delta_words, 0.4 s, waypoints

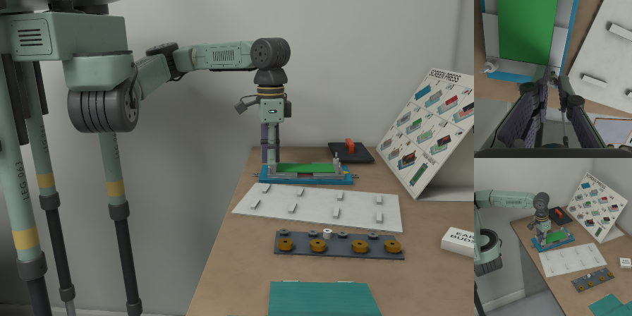R 73 275 900, -1 100 0, 2 0 -100, 13. Base. Camera 339, -1 29 96, 100 4 0

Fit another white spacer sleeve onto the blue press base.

R down 10 close 5 B500500500
